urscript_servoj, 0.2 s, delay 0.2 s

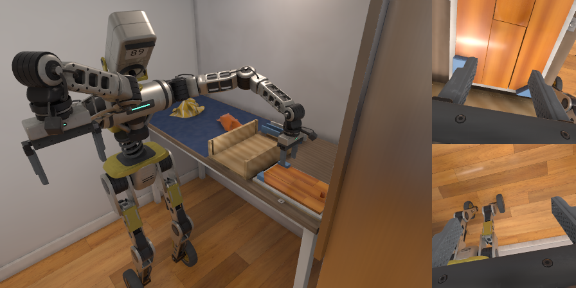R joints 118 -23 80 73 70 116 123, 454 -327 427, 0 0 -100, 0 -100 0, 110. L joints 104 55 -121 70 -75 75 11, 507 423 126, -1 0 -100, -1 -100 0, 63. Torso joints 457. Base. Camera 1023 -406 748, -66 56 -50, 66 75 -4
servoj([2.0513, -0.4047, 1.4048, 1.2760, 1.2167, 2.0217, 2.1503]) # right
rq_move(0) # right
servoj([1.8173, 0.9619, -2.1152, 1.2274, -1.3168, 1.3125, 0.1870]) # left
rq_move(108) # left
set_torso([0.457])
set_base([0.000, 0.000, 0.0000])

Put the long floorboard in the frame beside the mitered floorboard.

servoj([1.9000, 0.9735, -2.0893, 1.2406, -1.3163, 1.4135, 0.1927]) # left
set_base([0.000, 0.000, 0.0002])
